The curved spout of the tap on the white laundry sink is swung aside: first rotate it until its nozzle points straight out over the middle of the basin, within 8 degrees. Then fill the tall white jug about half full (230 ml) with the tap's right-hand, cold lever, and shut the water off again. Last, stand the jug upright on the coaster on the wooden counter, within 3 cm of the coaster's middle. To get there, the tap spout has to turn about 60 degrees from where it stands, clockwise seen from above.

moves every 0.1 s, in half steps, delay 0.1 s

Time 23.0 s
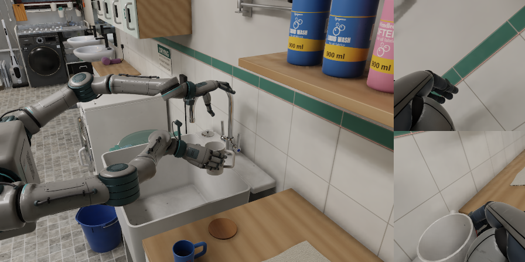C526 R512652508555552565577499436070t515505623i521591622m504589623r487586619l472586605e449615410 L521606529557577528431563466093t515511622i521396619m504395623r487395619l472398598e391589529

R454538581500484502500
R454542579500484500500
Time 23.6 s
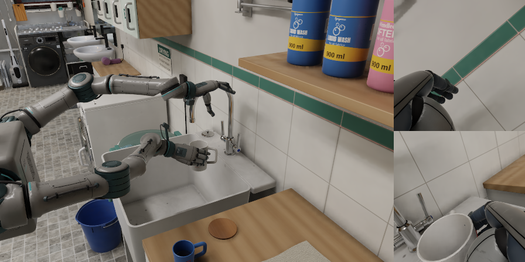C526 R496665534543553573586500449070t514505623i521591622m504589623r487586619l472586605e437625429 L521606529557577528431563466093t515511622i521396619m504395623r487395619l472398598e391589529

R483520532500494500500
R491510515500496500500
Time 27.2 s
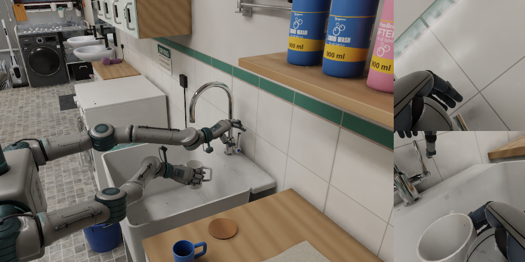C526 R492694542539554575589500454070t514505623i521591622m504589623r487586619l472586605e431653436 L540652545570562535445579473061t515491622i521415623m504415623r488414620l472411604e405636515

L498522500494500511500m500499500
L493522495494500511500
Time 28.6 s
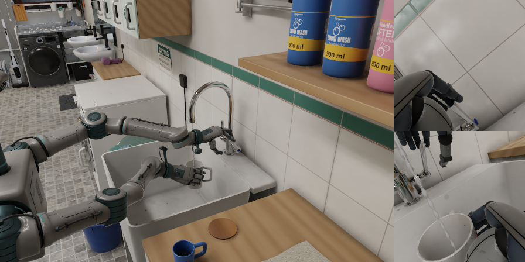C526 R492694542539554575589500454070t515505623i521591622m504589623r487586619l472586605e431653436 L527659539557577529431564466062t515490622i521415623m504411623r488414620l473413605e395629530

L472482483503500492500
L482492487503500496500m501510499
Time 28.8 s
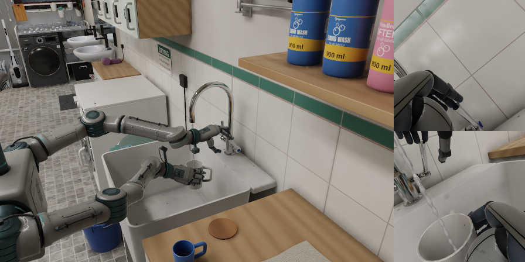C526 R492694542539554575589500454070t515505623i521591622m504589623r487586619l472586605e431653436 L524656539560574530434567467060t515490622i521415623m503415623r488414620l473413605e393627532

Lm501501500
L502500500m501493501
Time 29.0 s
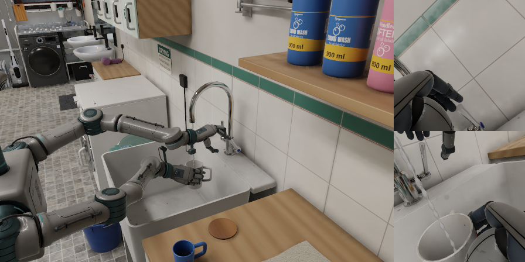C526 R492694542539553575589500454070t515505623i521591622m504589623r487586619l472586605e431653436 L522655537561573531435568468056t515490622i521415623m503422622r488414620l473413605e391626533

Lm500492501
Lm500493501
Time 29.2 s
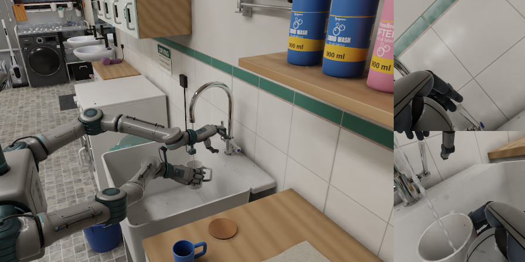C526 R492694542539554575589500454070t515505623i521591622m504589623r487586619l472586605e431653436 L522655537561573531435568467057t515490622i521415623m504422622r488414620l473413605e391626533

hold
L498500500
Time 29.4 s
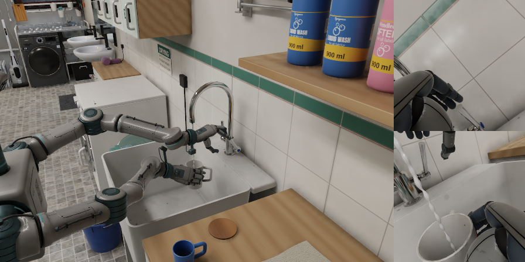C526 R492694542539554575589500454070t515505623i521591622m504589623r487586619l472586605e431653436 L522655537561573531435569467059t515490622i521415623m504416623r488414620l473413605e391626533

L487508494497500504500
L475516490497500508500
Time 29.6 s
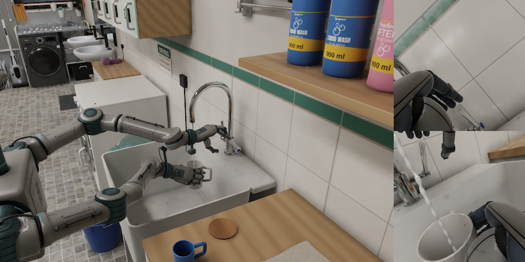C526 R492694542539554575589500454070t515505623i521591622m504589623r487586619l472586605e431653436 L522655537561573531435568468060t515490622i521415623m504415623r488414620l473413605e391626533

L479522490494500511500
L492528497493500515500
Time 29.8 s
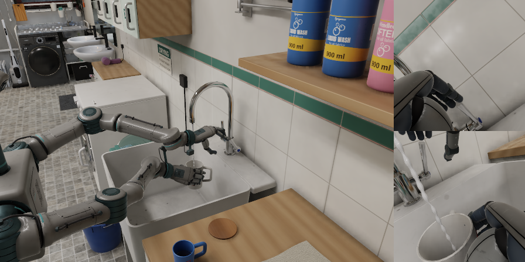C526 R492694542539554575589500454070t515505623i521591622m504589623r487586619l472586605e431653436 L519657535559575530433566466060t515490622i521415623m504415623r488414620l473413605e390625535

L510528504493500517500
L519524507494500513500
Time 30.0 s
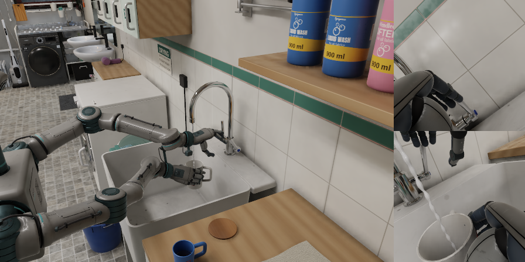C526 R492694542539554575589500454070t515505623i521591622m504589623r487586619l472586605e431653436 L518660535555579528430562465060t515490622i521415623m504415623r488414620l473413605e390625535

L515512505497500508500
L506504503
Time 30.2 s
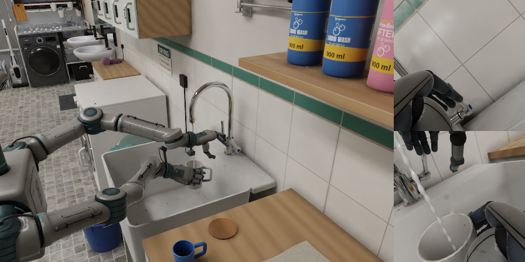C526 R492694542539554575589500454070t515505623i521591622m504589623r487586619l472586605e431653436 L520663536551582526426557463060t515490622i521415623m504415623r488414620l473413605e392626533

hold
hold
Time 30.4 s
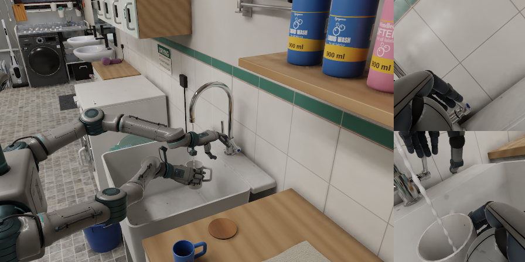C526 R492694542539554575589500454070t515505623i521591622m504589623r487586619l472586605e431653436 L521663536549583526426556463060t515490622i521415623m504415623r488414620l473413605e393626532

hold
hold
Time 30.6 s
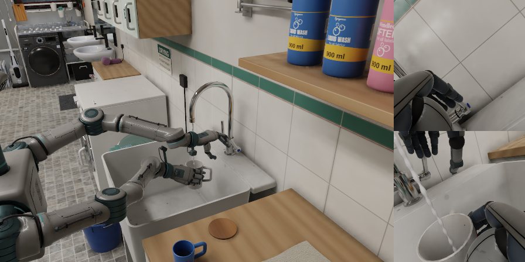C526 R492694542539554575589500454070t515505623i521591622m504589623r487586619l472586605e431653436 L520663536550583526426556463060t515490622i521415623m504415623r488414620l473413605e393626532

hold
hold
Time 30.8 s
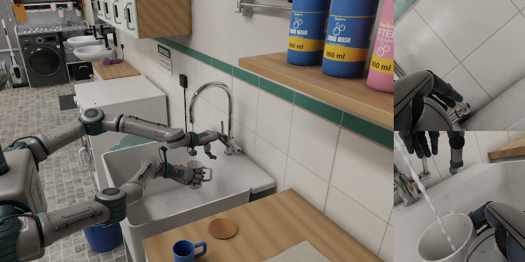C526 R492694542539554575589500454070t515505623i521591622m504589623r487586619l472586605e431653436 L521663536550583526426556463060t515490622i521415623m504415623r488414620l473413605e393626532

hold
hold
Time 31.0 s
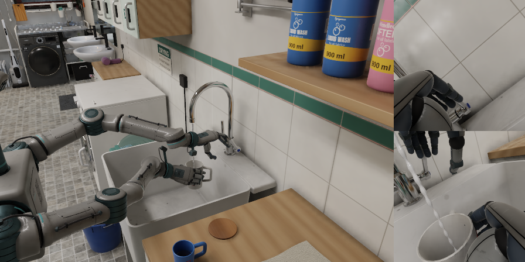C526 R492694542539554575589500454070t515505623i521591622m504589623r487586619l472586605e431653436 L520663536550583526426556463060t515490622i521415623m504415623r488414620l473413605e393626532

hold
hold
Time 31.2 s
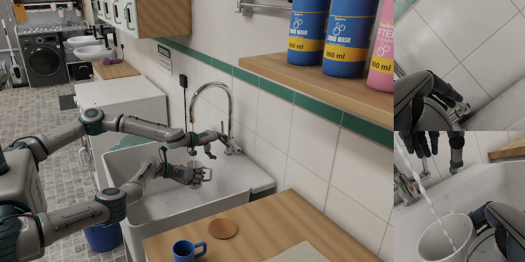C526 R492694542539554575589500454070t515505623i521591622m504589623r487586619l472586605e431653436 L520663536550583526426556463060t515490622i521415623m504415623r488414620l473413605e393626532

hold
hold
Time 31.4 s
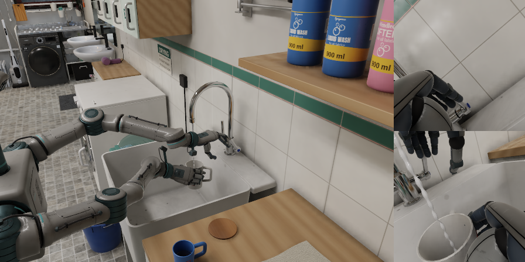C526 R492694542539554575589500454070t515505623i521591622m504589623r487586619l472586605e431653436 L520663536550583526426556463060t515490622i521415623m504415623r488414620l473413605e393626532

hold
hold
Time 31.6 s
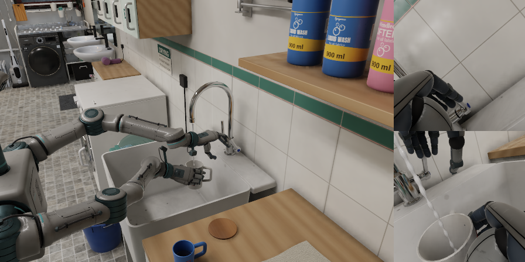C526 R492694542539554575589500454070t515505623i521591622m504589623r487586619l472586605e431653436 L520663536550583526426556463060t515490622i521415623m504415623r488414620l473413605e393626532

hold
hold
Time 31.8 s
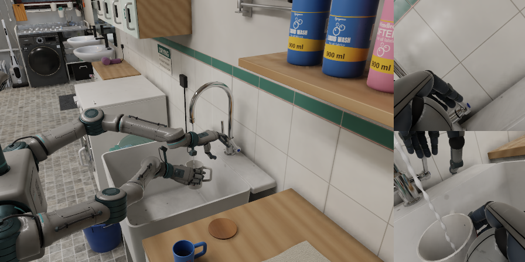C526 R492694542539554575589500454070t515505623i521591622m504589623r487586619l472586605e431653436 L520663536550583526426556463060t515490622i521415623m504415623r488414620l473413605e393626532

hold
hold
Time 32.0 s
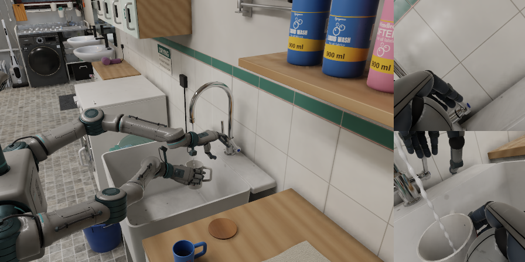C526 R492694542539554575589500454070t515505623i521591622m504589623r487586619l472586605e431653436 L520663536550583526426556463060t515490622i521415623m504415623r488414620l473413605e393626532

hold
hold
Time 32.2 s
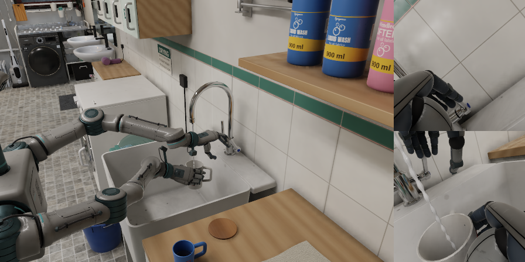C526 R492694542539554575589500454070t515505623i521591622m504589623r487586619l472586605e431653436 L520663536550583526426556463060t515490622i521415623m504415623r488414620l473413605e393626532

hold
hold
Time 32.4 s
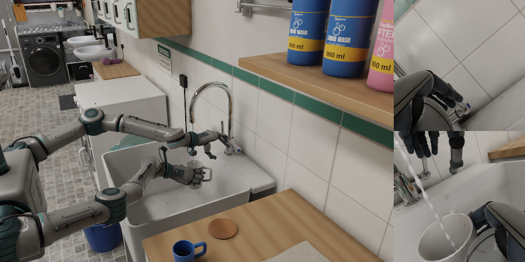C526 R492694542539554575589500454070t515505623i521591622m504589623r487586619l472586605e431653436 L520663536550583526426556463060t515490622i521415623m504415623r488414620l473413605e393626532

hold
hold
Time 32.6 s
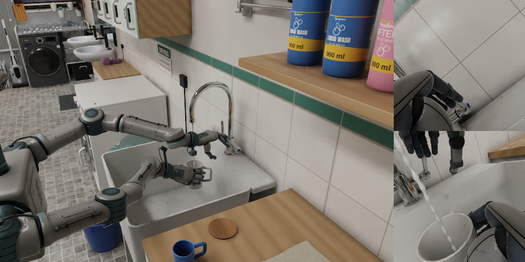C526 R492694542539554575589500454070t515505623i521591622m504589623r487586619l472586605e431653436 L520663536550583526426556463060t515490622i521415623m504415623r488414620l473413605e393626532

hold
hold
